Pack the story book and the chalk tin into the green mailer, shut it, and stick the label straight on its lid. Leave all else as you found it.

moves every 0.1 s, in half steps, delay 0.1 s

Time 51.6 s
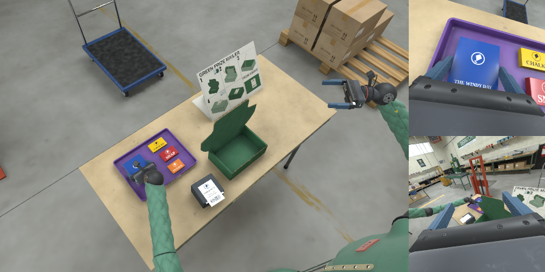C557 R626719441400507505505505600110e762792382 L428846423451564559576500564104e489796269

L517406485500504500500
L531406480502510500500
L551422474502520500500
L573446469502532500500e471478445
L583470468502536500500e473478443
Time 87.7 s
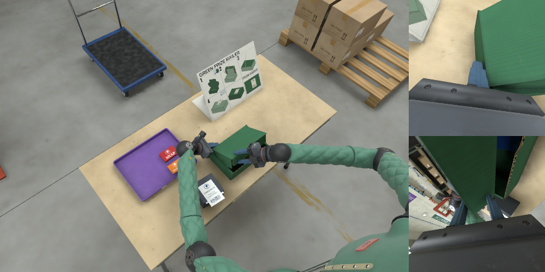C557 R550813421422559521543575450043e718797410 L530835452575550543550500413000e508797303

R504520494504502504500
R506524494
R504522494500500500503
R504522494e498502500
R504520492496500496506
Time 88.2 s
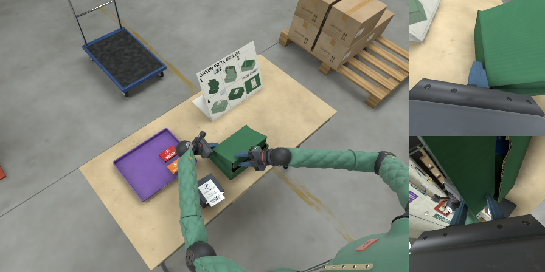C557 R551818420421557522541576450045e720800407 L530835452575550543550500413000e508797303

R506512490487500489500
R505504488479500483505 L498492496
R505500488477500481500 L481472489
R509500486477500479514e475478529 L463450480500500500510
R511508481481500483500e481482523 L452434464502498502506
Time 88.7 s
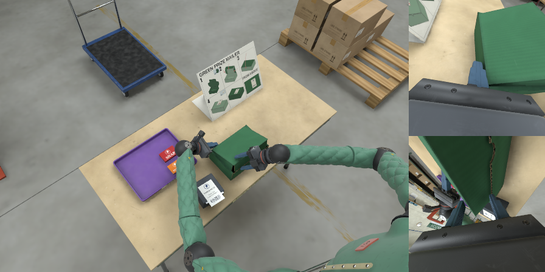C557 R553822418429569513550562440066e718797410 L527832451575550543550500413000e507797302

R513514481487500489500e490494510 L458434450506498506506
R511528481492498492500 L471446427513498511500
R507534488 L490462412519498515519
R506534492 L503478404521496517500e479532393
R504534494 L509486401523496519508
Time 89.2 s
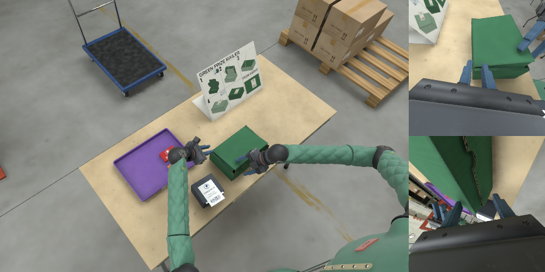C557 R556828414434575506555553435070e717796412 L520819434569552550551514415021e495797283

R502528496 L511490403523496519500
R502518498 L511490401523496519504
R508480502 L511488403521496517500
R516442507502500500497e507472522 L511488403521496517503
R523418515506494502500e516456531 L511488401523496519500
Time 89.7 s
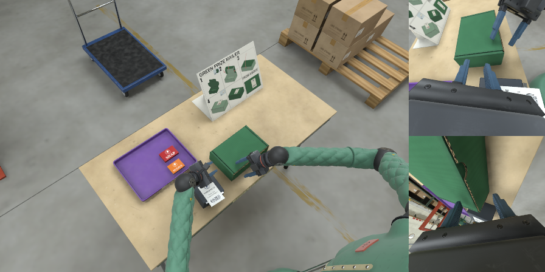C557 R557830415434575506555553435070e719797410 L523816408557552564550540423036e490803250

R523418519512486505494e520452533 L511488401523496519500
R517444519518480507500e519458527 L513488401521496519500
R507476518520476509497 L512486405521496519500
R503492520522472509500 L512494405523496519500
R503494520524472509496 L512506407521496517500
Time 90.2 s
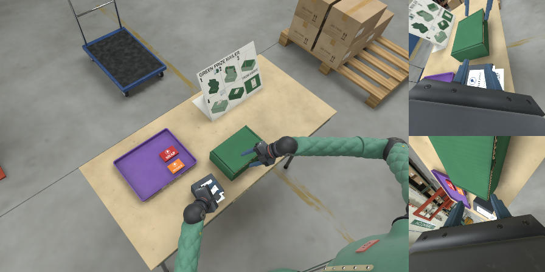C557 R561816420429570505560564453061e726785417 L526813382544547576543563436036e490801218

R503492520525472511500 L509538430517498513500
R505492518523472511500 L506568456510498508500
R505496516518478507500 L503576482
R502496510514486505500 L502564494
R502496504508492504500 L502540500500500502500
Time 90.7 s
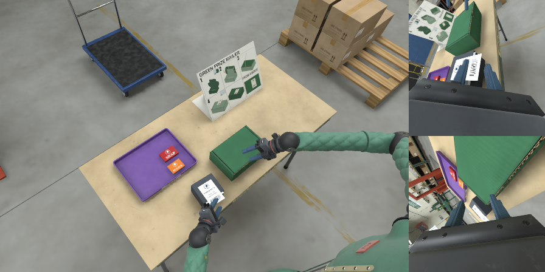C557 R562815425423564502563576482057e730778420 L527827369539542582539573444036e495800198

R502496500
L502498496500500500500
hold
L500498498
L500498504
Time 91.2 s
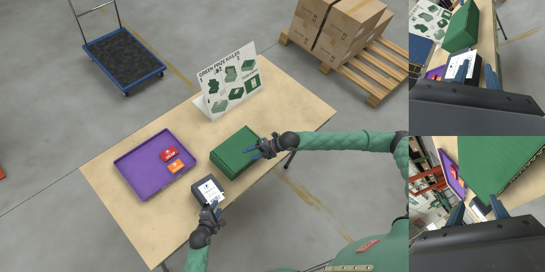C557 R562815425422563501562577485057e731777420 L527831369539543582539573444036e496801198

L497498520
L496496536500500500492
L496486534
L499478520500500502484
L500474506
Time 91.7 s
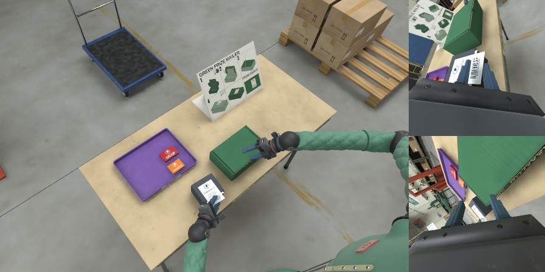C557 R562815425422563501562577485057e731777420 L527829375539543582539573443022e496804204

L498472504502500500479
L500482500
L500492498500500500500
hold
hold
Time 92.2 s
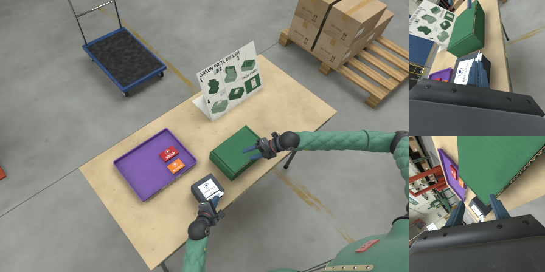C557 R562815425422563501562577485057e731777420 L526825376539543582538573444000e495803205

hold
R502496506510488504495e497484512 L500480496
R503494514518478507492 L500462498
R505492518522474509500 L500452498
R505492516522472509489 L502450498
